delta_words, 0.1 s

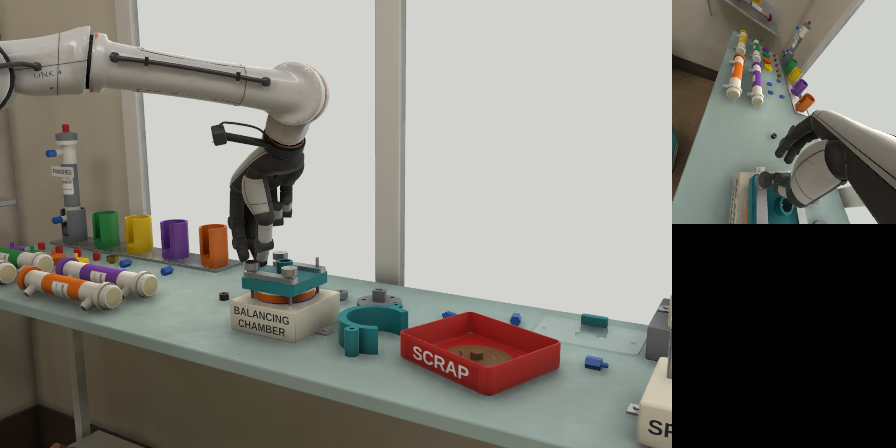R -135 258 1093, 0 100 0, -45 0 89, 28, tips 21 46 175, 34 95 178, 9 95 178, -14 57 94, -31 55 85. Camera 375, 0 19 98, 100 1 0

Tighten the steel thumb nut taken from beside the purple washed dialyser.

R left 3 near 29 tipaway 0 open 6t496493502i500500500r500500499l500500500
